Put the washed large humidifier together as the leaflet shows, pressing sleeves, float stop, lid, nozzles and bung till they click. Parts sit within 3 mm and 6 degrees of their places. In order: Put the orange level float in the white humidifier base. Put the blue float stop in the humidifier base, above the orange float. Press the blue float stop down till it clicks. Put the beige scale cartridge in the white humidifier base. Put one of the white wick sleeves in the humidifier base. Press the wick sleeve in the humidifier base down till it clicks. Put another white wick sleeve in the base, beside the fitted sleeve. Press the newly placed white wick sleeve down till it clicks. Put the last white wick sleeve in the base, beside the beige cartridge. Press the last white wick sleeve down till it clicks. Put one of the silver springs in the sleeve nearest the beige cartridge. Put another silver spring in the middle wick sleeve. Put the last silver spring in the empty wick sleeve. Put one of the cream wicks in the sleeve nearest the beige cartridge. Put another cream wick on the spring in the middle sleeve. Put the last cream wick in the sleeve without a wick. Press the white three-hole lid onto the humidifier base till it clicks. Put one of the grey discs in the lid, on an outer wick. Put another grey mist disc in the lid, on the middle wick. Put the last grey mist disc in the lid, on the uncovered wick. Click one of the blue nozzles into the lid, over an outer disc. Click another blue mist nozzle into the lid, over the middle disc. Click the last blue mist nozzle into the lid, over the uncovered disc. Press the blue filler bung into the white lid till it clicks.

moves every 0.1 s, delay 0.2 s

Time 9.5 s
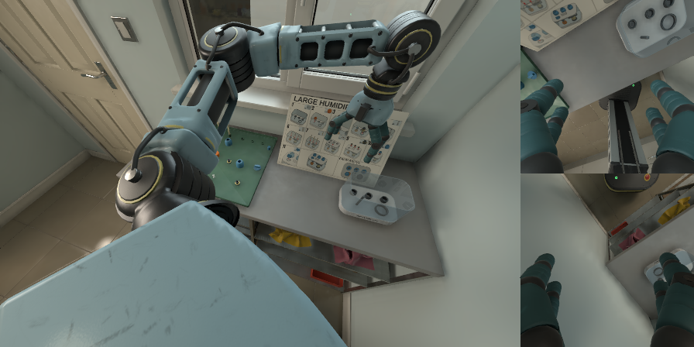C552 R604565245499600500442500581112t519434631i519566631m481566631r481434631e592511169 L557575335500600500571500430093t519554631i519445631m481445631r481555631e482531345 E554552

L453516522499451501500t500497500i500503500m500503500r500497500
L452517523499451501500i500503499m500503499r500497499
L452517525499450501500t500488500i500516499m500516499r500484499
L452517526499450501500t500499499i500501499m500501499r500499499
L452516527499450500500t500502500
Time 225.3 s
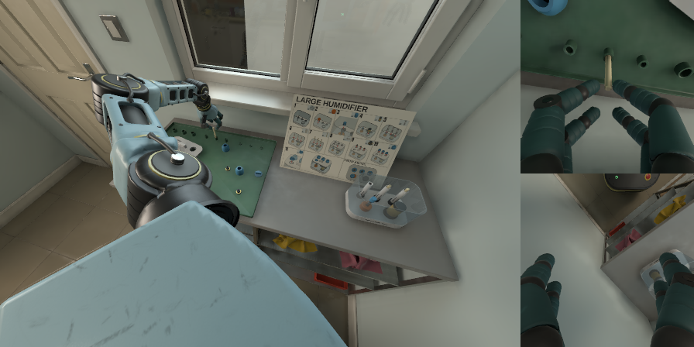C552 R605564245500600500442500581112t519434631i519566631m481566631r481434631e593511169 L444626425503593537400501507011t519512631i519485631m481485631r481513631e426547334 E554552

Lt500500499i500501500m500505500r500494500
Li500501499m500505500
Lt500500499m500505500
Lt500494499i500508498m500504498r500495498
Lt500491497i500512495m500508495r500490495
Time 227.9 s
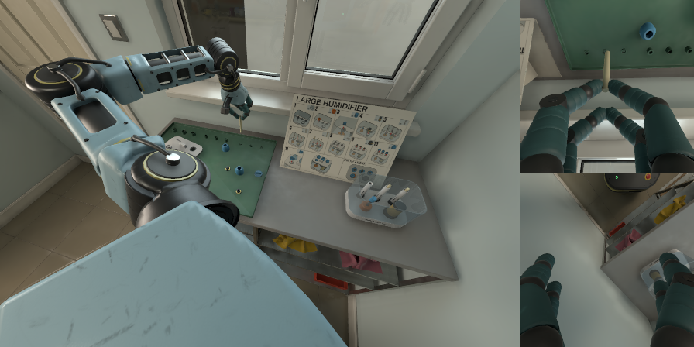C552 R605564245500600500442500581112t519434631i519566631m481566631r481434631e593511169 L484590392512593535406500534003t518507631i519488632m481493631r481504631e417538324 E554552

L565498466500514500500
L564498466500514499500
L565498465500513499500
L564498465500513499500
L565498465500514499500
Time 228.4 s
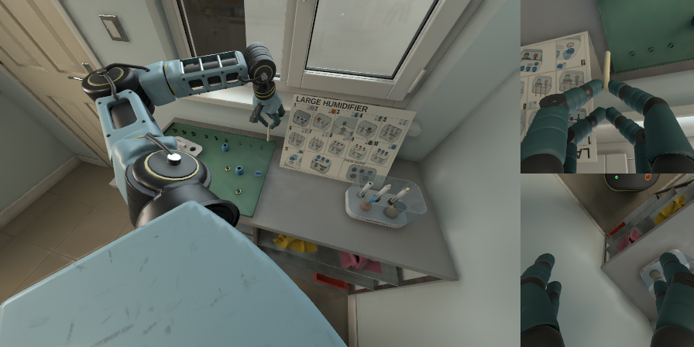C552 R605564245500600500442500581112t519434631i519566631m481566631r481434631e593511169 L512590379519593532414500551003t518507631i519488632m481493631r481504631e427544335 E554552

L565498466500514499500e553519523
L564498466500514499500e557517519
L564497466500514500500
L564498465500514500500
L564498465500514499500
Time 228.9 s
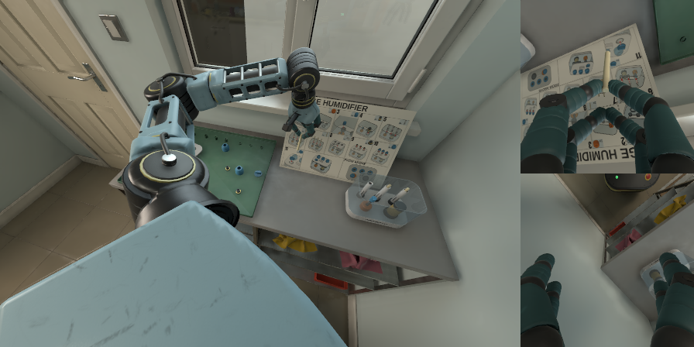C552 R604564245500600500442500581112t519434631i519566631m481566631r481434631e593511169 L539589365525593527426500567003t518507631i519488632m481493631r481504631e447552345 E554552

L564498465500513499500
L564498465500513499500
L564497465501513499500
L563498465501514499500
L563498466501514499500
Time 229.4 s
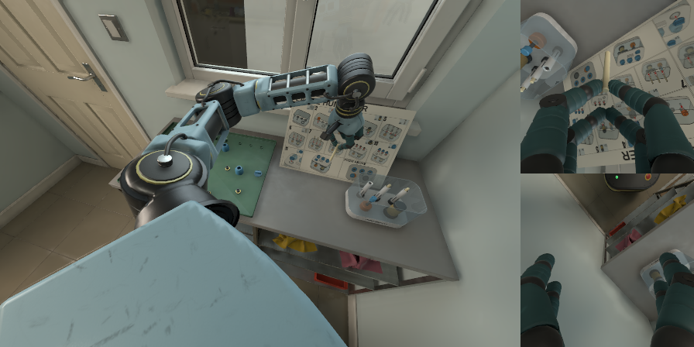C552 R604564245500600500442500581112t519434631i519566631m481566631r481434631e592511169 L566588351529593521440500580003t518507631i519488632m481493631r481504631e473557348 E554552

L561500466500514499500
L554508471500511499500
L544516476500508498500
L528521485500505498500
L514521492
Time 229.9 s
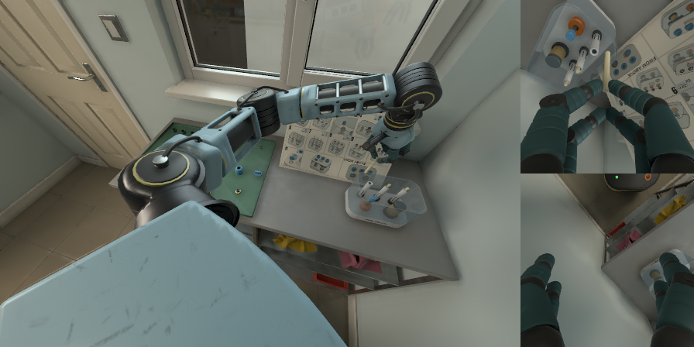C552 R604564245500600500442500581112t519434631i519566631m481566631r481434631e592511169 L591589337532593516456500590003t518507631i519488632m481493631r481504631e498557341 E554552

L504515498
hold
hold
hold
hold
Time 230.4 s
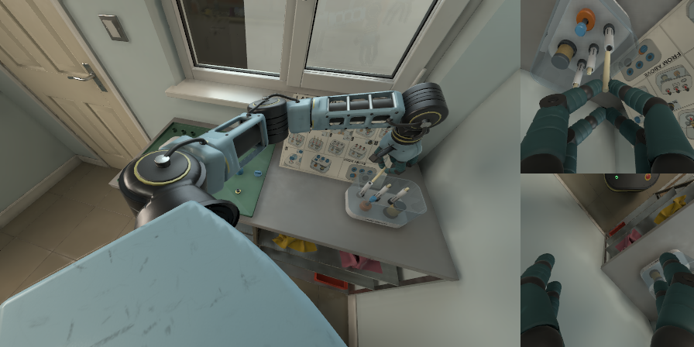C552 R604564244500600500442500581112t519434631i519566631m481566631r481434631e592511169 L597596334534593515459501591003t518507631i519488632m481493631r481504631e504560337 E554552

hold
hold
L497500501
hold
hold
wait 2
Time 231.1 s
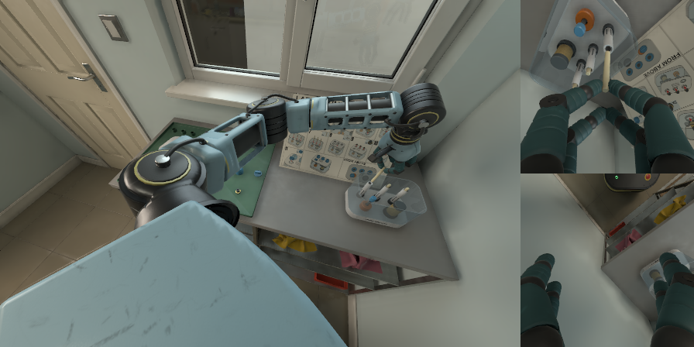C552 R604564244500600500442500581112t519434631i519566631m481566631r481434631e592511169 L596596334534593515459501591003t518507631i519488632m481493631r481504631e503560337 E554552

L498503501499500500500
L497508502498500499500
L497514502
L498521501
L499529500
L499536499
L499535499
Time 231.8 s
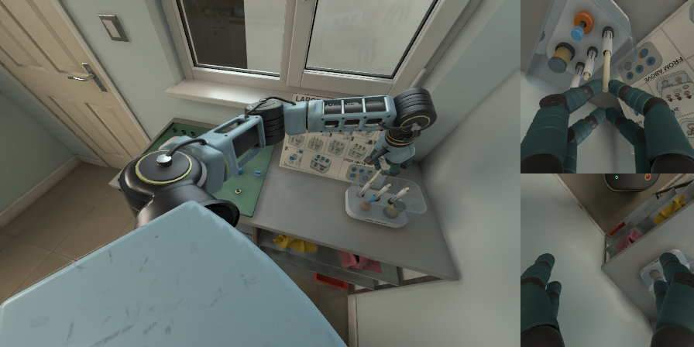C552 R604564244500600500442500581112t519434631i519566631m481566631r481434631e592511169 L596600335535593513459503591003t518507631i519488632m481493631r481504631e502562338 E554552

L498528499
L498517500
hold
hold
hold
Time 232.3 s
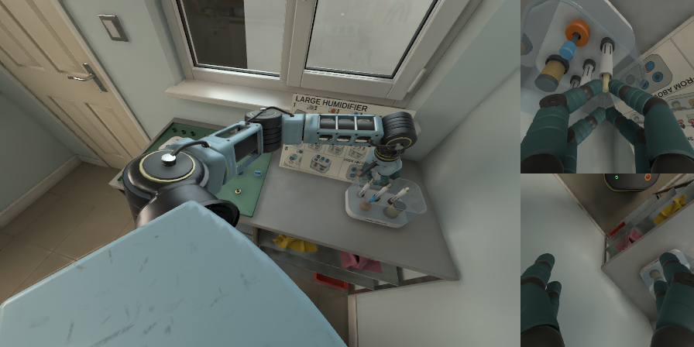C552 R604564244500600500442500581112t519434631i519566631m481566631r481434631e592511169 L596613335535593513459503591003t518508631i519488632m481493631r481504631e500567337 E554552

hold
Lt500496498i500506498m500504498r500495498
L499498499t500499500i500499500m500499500r500499500
Lt500502500i500498500m500498500r500502500
L499495499t500504500i500496500m500496500r500504500
L499486500t500511500i500491499m500491500r500512500
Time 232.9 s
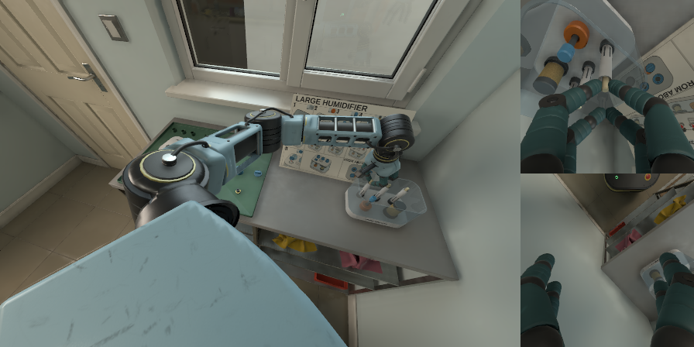C552 R604564244500600500442500581112t519434631i519566631m481566631r481434631e592511169 L596614335535593513459503591005t518508632i519487632m481491631r481505631e500568337 E554552

L496476501500499500500t500521499i500482499m500480500r500522500
L486473504500496501500t500517499i500487499m500484500r500520500
L473476508499492502500m500489500
L457484515499487502500
L445492519498482503500
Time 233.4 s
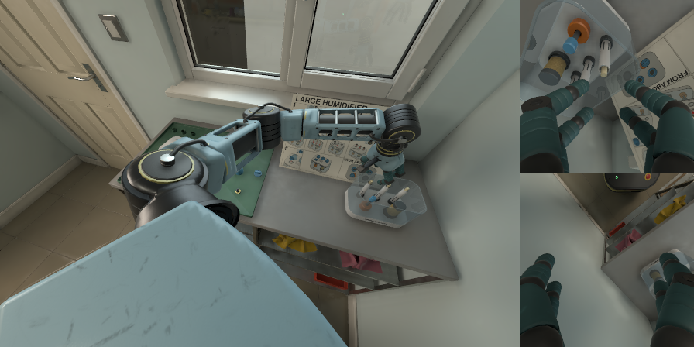C552 R604564244500600500442500581112t519434631i519566631m481566631r481434631e592511169 L594607336534593514457503590040t518528631i519472631m481474631r481525631e500565338 E554552

L437498522498479504500
L433500523498477504500e450494515
L431501523497476504500e448493512
L430501524497476504500
L430501524496476504500
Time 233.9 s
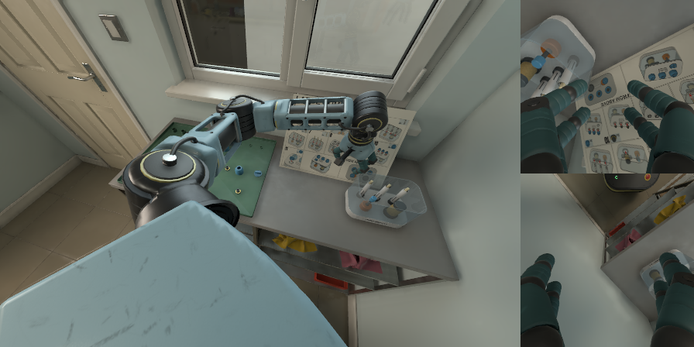C552 R604564244499600500442500581112t519434631i519566631m481566631r481434631e592511169 L571604344527594520434503575043t518530631i519470631m481472631r481529631e484564345 E554552

L430500524496476504500
L430501524496475504500
L430500524496475504500
L430500524496476503500
L430500524496476503500
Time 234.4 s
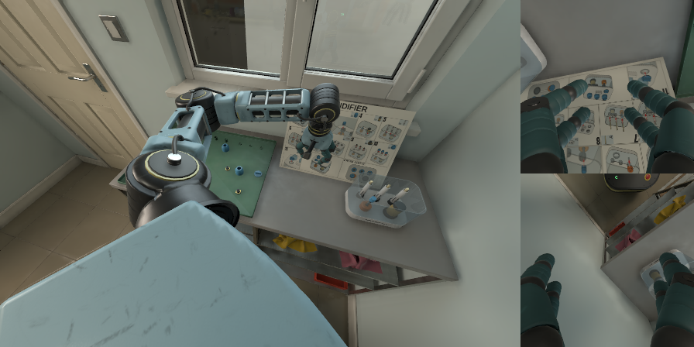C552 R604564245499600500442500581112t519434631i519566631m481566631r481434631e593511169 L542605354516596522413503549043t518530631i519470631m481472631r481529631e460561347 E554552

L430500524496476503500
L430500525496475502500
L430500524496476502500
L430500524496476502500
L431500524496476501500
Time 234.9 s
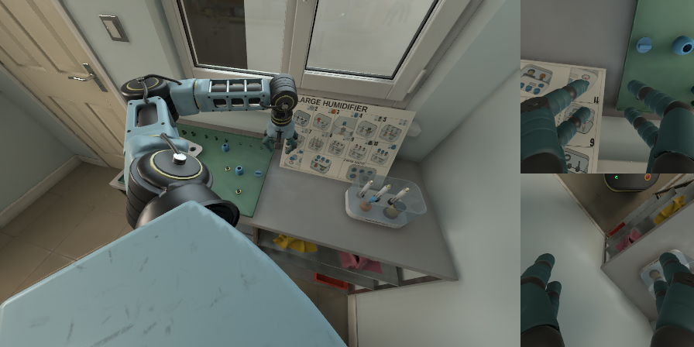C552 R605564245500600500442500581112t519434631i519566631m481566631r481434631e593511169 L514605365505598520401502516043t518530631i519470631m481472631r481529631e437551341 E554552

L431500524496476501500e469477473
L431499524496476500500e474481474
L431499524496476500500
L431499523496476500500
L431500523496476500500
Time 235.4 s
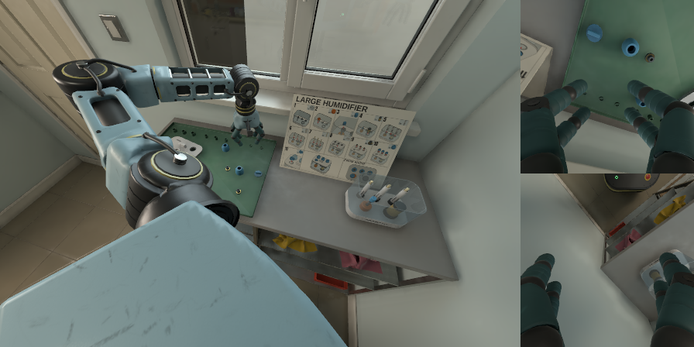C552 R605564245500600500442500581112t519434631i519566631m481566631r481434631e593511169 L485605375499599515402502482043t518530631i519470631m481472631r481529631e422539330 E554552

L431499523496476500500
L431499524496476499500
L431499524497476499500e493498490
L431500524497477499500
L430500523497477499500
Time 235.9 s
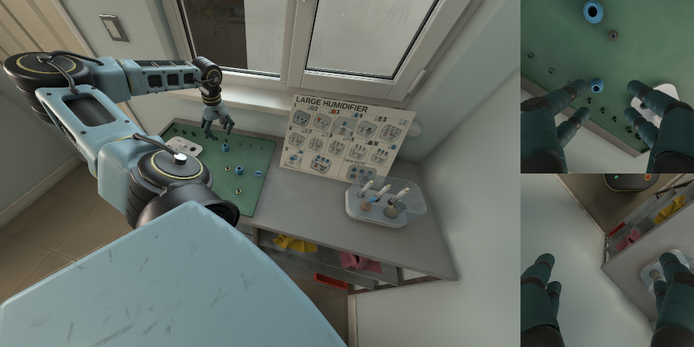C552 R605564245500600500442500581112t519434631i519566631m481566631r481434631e593511169 L457606386496600507414501449043t518530631i519470631m481472631r481529631e415534321 E554552

L430501523497476498500
L431504523498476498500
L432510523498477498500
L436520521499480499500
L441529519499484499500
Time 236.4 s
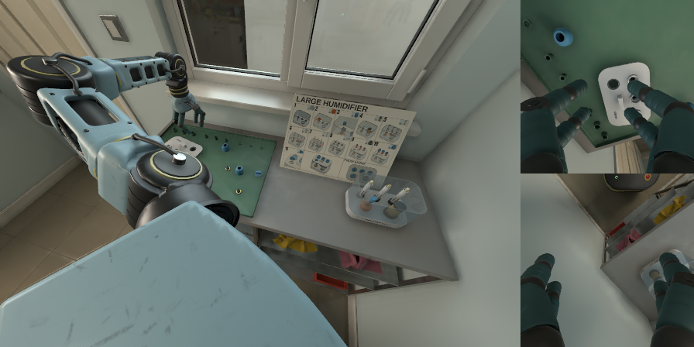C552 R605564245500600500442500581112t519434631i519566631m481566631r481434631e593511169 L428606396499600501436500423043t518530631i519470631m481472631r481529631e415535321 E554552

L454538515
L468542510
L482537506
L492529502
L498517500
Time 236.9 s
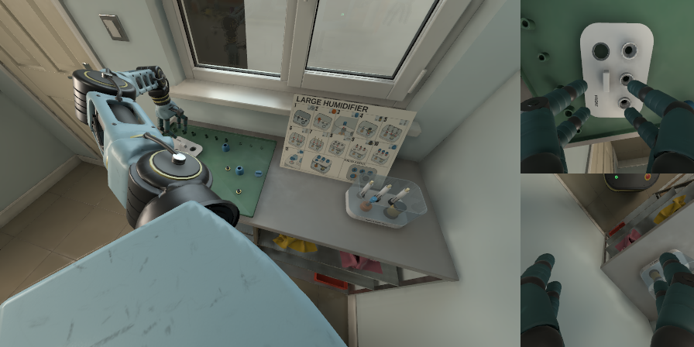C552 R605564245500600500442500581112t519434631i519566631m481566631r481434631e593511169 L408620403501600499451499413043t518530631i519470631m481472631r481529631e422544330 E554552

hold
hold
hold
L500499499
hold
hold
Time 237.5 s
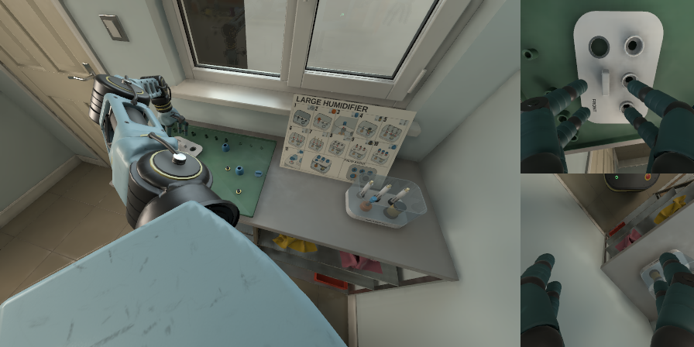C552 R605564245500600500442500581112t519434631i519566631m481566631r481434631e593511169 L406626404500600499450500413043t518530631i519470631m481472631r481529631e426547333 E554552

L500508498t500496501i500505500m500505500r500495500
L500518498
L500527498500499500500t500495500i500505500m500505500r500495500
L501528499t500494500i500505500m500505500r500495500
L501524499t500494500i500505500m500505500r500495500
L500517499t500495500i500505500m500505500r500495500
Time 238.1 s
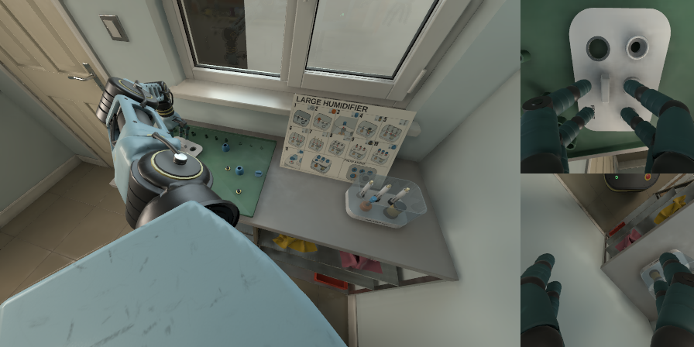C552 R605564245500600500442500581112t519434631i519566631m481566631r481434631e593511169 L406633404500600499451499413033t518525631i519475631m481476631r481524631e428550335 E554552

L500510498t500494500i500505500m500505500r500495500
Lt500494500i500505500m500505500r500495500
L500501499t500495500i500505500m500505500r500495500
L500500499t500494500i500505500m500505500r500495500
L500500499t500494500i500505500m500505500r500495500
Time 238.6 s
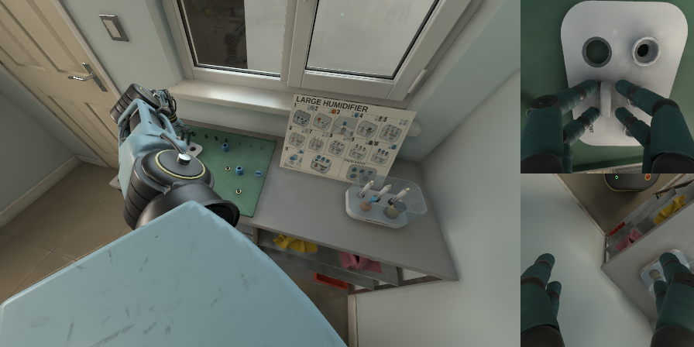C552 R605564245500600500442500581112t519434631i519566631m481566631r481434631e593511169 L407639403500600499451500413017t518516631i519482631m481484631r481517631e432554337 E554552

L500500498t500494500i500505500m500501500r500495500
Lt500500499i500501500m500499500r500495500
Lt500500499r500497500
Lt500488494i500518492m500519492r500485493
Lt500477488i500532481m500533481r500471482
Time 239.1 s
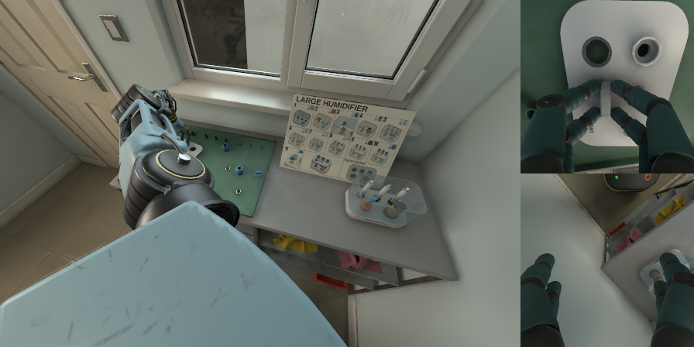C552 R605564245500600500442500581112t519434631i519566631m481566631r481434631e593511169 L406639404500600500451500413010t518512631i519486632m481485632r481511632e432555338 E554552

Lt500471483i500541470m500541470r500462471
Li500540471m500540471
L500493498t500473483
L500484498
L500470499
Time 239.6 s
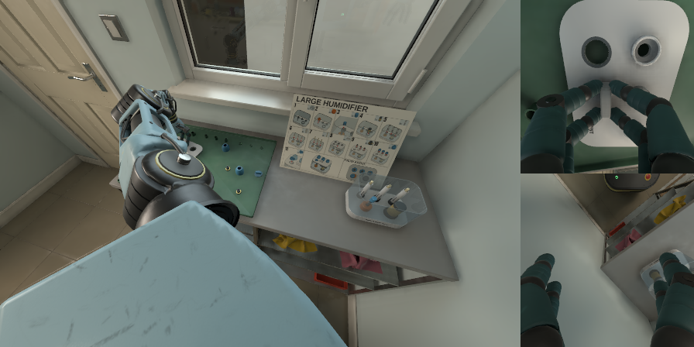C552 R605564245500600500442500581112t519434631i519566631m481566631r481434631e593511169 L407639404500600499451499413005t518509630i519488631m481488631r481509631e432555337 E554552

L500457498
L501445498e476479482
L501436497e478480481
L509434494500501499500
L520439489500504500500
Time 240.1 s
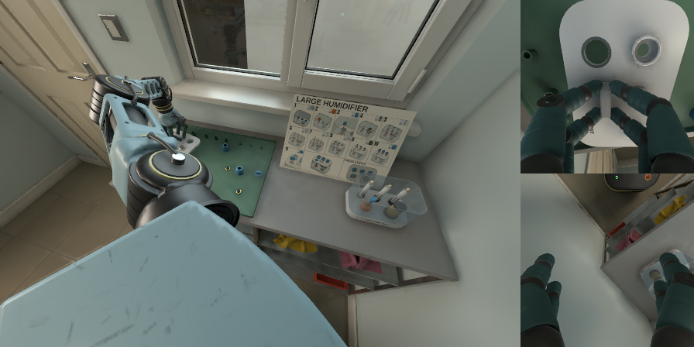C552 R605564244500600500442500581112t519434631i519566631m481566631r481434631e593511168 L407624404500600500451500413005t519509630i519488631m481488631r481509631e425548333 E554552

L534451484500510500500
L546466479500517500500
L553480476500522499500
L557490474499524499500
L559496474499525499500
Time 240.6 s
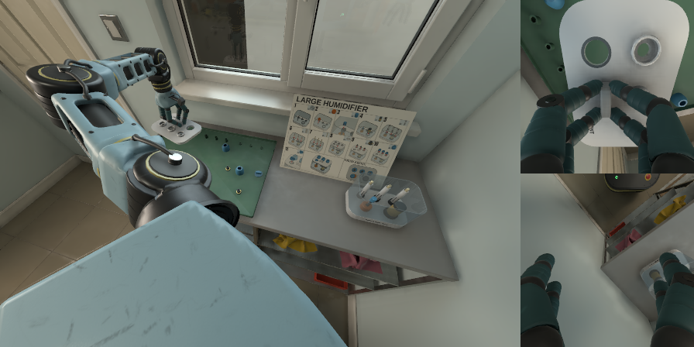C552 R605564245500600500442500581112t519434631i519566631m481566631r481434631e593511169 L418604399499600501441500420005t519509630i519488631m481488631r481509631e416538323 E554552

L560498474499526499500e496498494
L559499473499526499500
L560499473499526499500t500474484i500540470r500463471
L559499473499525499500
L560499473498525499500
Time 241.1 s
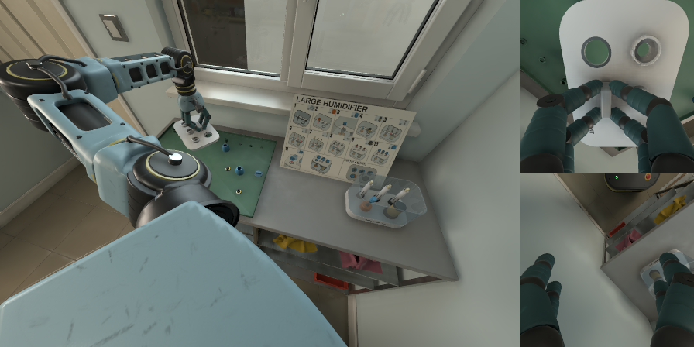C552 R605564245500600500442500581112t519434631i519566631m481566631r481434631e593511169 L442602389499600501416500446005t519509630i519488631m481488631r481509631e413535318 E554552

L560499473498526499500
L560499473499526499500e509508514
L559499473499526499500e511512517
L559498473499526499500
L559498473499526499500
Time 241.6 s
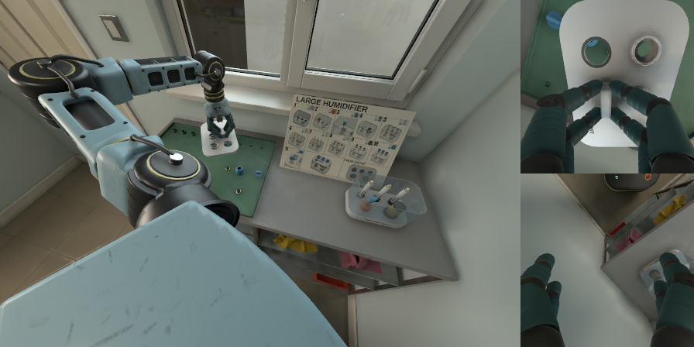C552 R605564245500600500442500581112t519434631i519566631m481566631r481434631e593511169 L466602379499600501402500479005t519509630i519488631m481488631r481509631e415536321 E554552

L558498473499525500500
L558499473500525500500
L558499473500525499500
L558498474500525499500
L558498474500525499500
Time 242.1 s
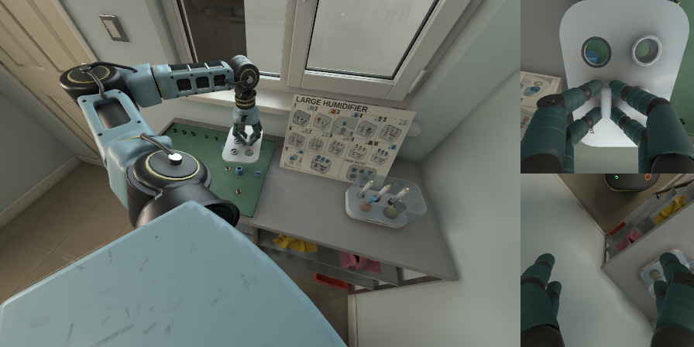C552 R605564245500600500442500581112t519434631i519566631m481566631r481434631e593511169 L491601368499600500401499516005t519509630i519488631m481488631r481509631e422541331 E554552

L558498474500525500500
L558498474500525500500
L558498474500525500500
L557498474500525499500
L557498474500525499500t500474485
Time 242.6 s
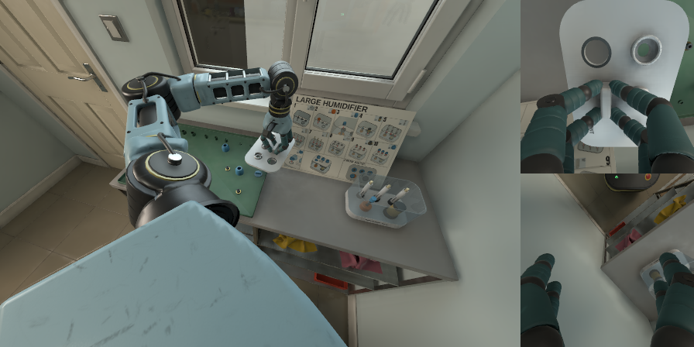C552 R605564245500600500442500581112t519434631i519566631m481566631r481434631e593511169 L515601358499600500413499550005t519509630i519488631m481488631r481509631e438550342 E554552

L558497474500525499500e557513511
L558498474500525499500e560510507
L558497474500526499500
L557498474500525499500
L557498474501525499500
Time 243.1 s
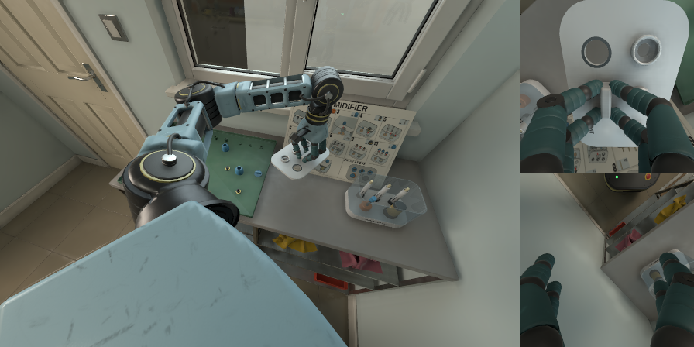C552 R604564245500600500442500581112t519434631i519566631m481566631r481434631e593511169 L539600347499600499437500578005t519509630i519488631m481488631r481509631e461557347 E554552

L557498474501525499500
L557498474501525499500
L557498474500525499500
L557498474500525499500
L557498474501525499500
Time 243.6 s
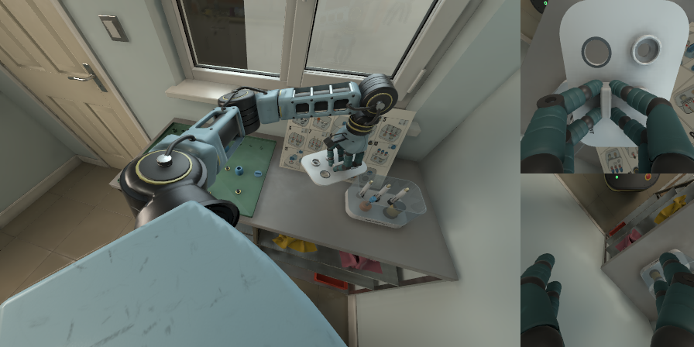C552 R604564244500600500442500581112t519434631i519566631m481566631r481434631e592511169 L563600337499600500469500595005t519509630i519488631m481488631r481509631e486560345 E554552

L557498475501525499500
L557499475501525499500
L557499475501525499500
L553503477501523498500
L546511480501519498500
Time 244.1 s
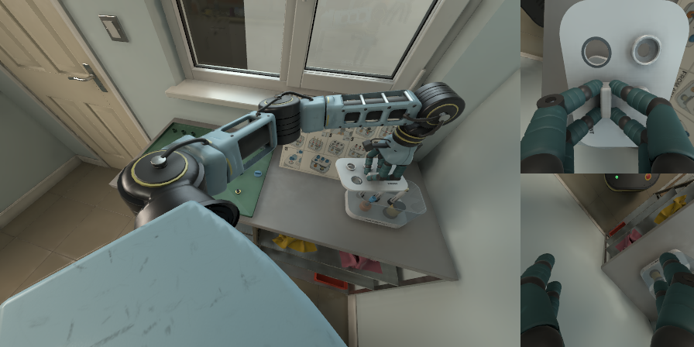C552 R604564244500600500442500581112t519434631i519566631m481566631r481434631e592511169 L587600327499600499505501600005t519509630i519488631m481488631r481509631e510557333 E554552

L533518486501513498500t500475486r500463470
L519521492
L508517498
L501510501
hold
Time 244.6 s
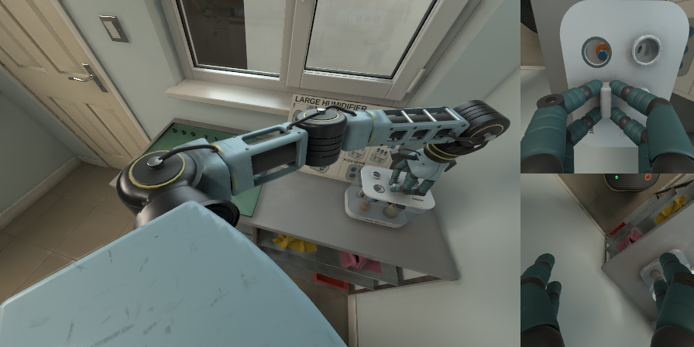C552 R604564244500600500442500581112t519434631i519566631m481566631r481434631e592511169 L603606320499600500527500596005t519509630i519488631m481488631r481509630e526553315 E554552

hold
hold
hold
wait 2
L497499500
hold
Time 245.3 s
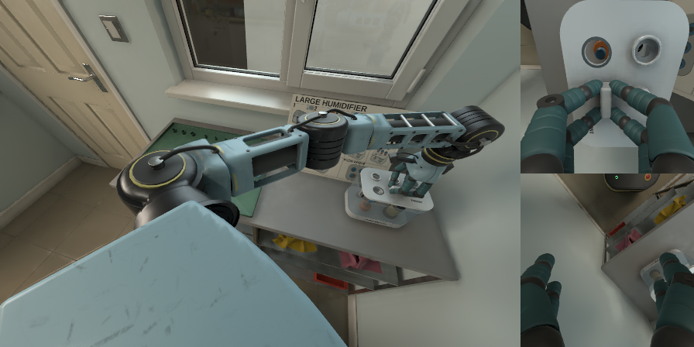C552 R604564244500600500442500581112t519434631i519566631m481566631r481434631e592511169 L604608320500600500526500596005t519509630i519488631m481488631r481509630e527554314 E554552

hold
L497499499
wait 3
L497500500
L497502500
L497504500500501501500
L497506500
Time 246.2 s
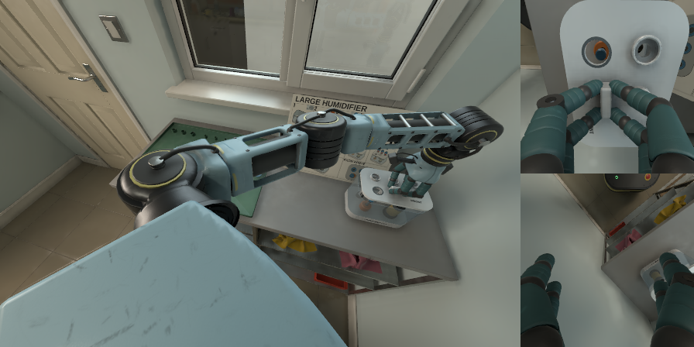C552 R604564244500600500442500581112t519434631i519566631m481566631r481434631e592511169 L603608320500600500526500596005t519509630i519488631m481488631r481509630e527555314 E554552

L497506499
L497506500
L498506500
L498506500
L498506500
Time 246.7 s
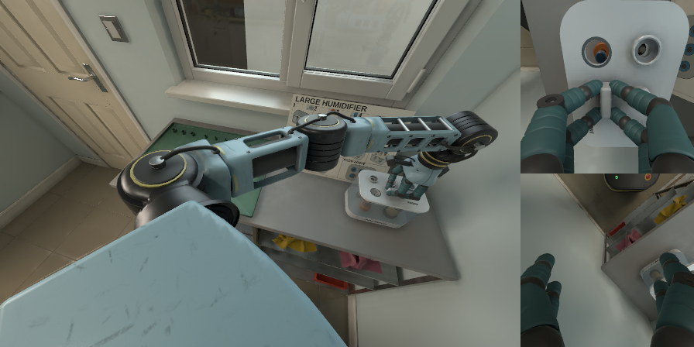C552 R604564244500600500442500581112t519434631i519566631m481566631r481434631e592511169 L603611320499600500527500596005t519509630i519488631m481488631r481509630e527556313 E554552

L498506499500500500500
L498508500
L498510500
L498512500
L498514500
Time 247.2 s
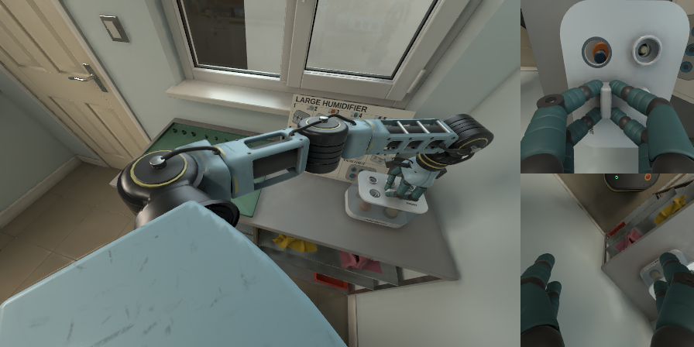C552 R604564245500600500442500581112t519434631i519566631m481566631r481434631e593511169 L604612320499600500527500596005t519509630i519488631m481488631r481509630e528556313 E554552

L498516500t500473483i500539472r500463472
L498518500
L498520500
L499500501
hold
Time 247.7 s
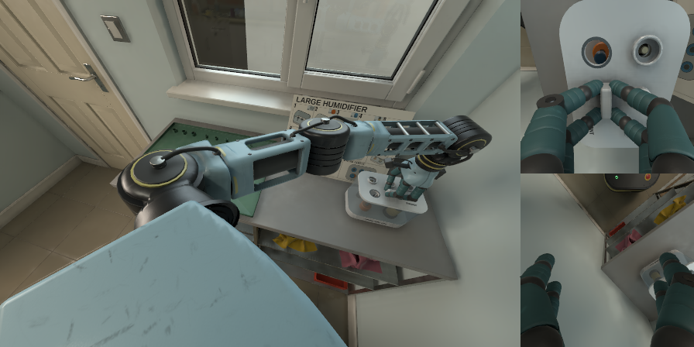C552 R605564245500600500442500581112t519434631i519566631m481566631r481434631e594511170 L604613321500600501527500596004t519509630i519488630m481488630r481509630e529557313 E554552

hold
hold
hold
hold
L498500500t500484492i500524487m500524487r500477487
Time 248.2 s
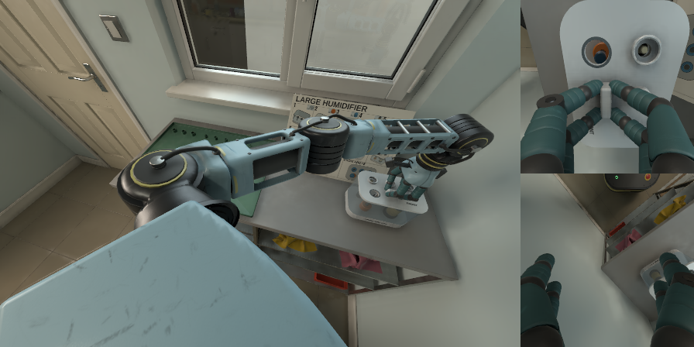C552 R605564245500600500442500581112t519434631i519566631m481566631r481434631e593511169 L604612320499600500527500596005t519509630i519488631m481488630r481509630e528556312 E554552

L498499500t500498499i500502499m500502499r500498499
L498498500t500502500i500498500m500498500r500502500
Lt500504500i500497500m500497500r500504500
L497497499t500510500i500492500m500492500r500510500
L497495499t500519500i500482499m500482499r500519500
L497486500t500515501i500486500m500485500r500516501
